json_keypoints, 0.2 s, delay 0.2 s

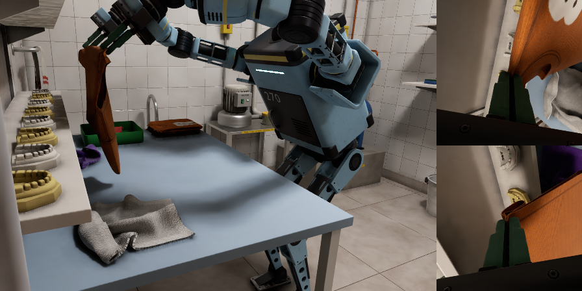R 773 -185 1123, 73 0 -68, -68 1 -73, 3. L 775 210 1124, 74 0 -67, -67 0 -74, 3. Base. Camera 906 1009 1129, -45 -85 -28, -89 46 3
{"right": {"points": [684.7, -185.7, 1204.5, 780.6, -185.6, 1131.5, 764.8, -185.3, 1114.4]}, "left": {"points": [685.9, 209.8, 1204.4, 767.5, 209.7, 1115.7, 783.0, 209.8, 1132.9]}, "base": [0.0, 0.0, 0.000]}

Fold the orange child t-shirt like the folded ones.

{"right": {"points": [677.2, -185.7, 1197.3, 772.3, -185.7, 1123.3, 758.6, -185.4, 1108.5]}, "left": {"points": [678.4, 209.5, 1198.2, 761.2, 209.6, 1110.7, 774.7, 209.6, 1125.8]}, "base": [0.0, 0.1, 0.000]}
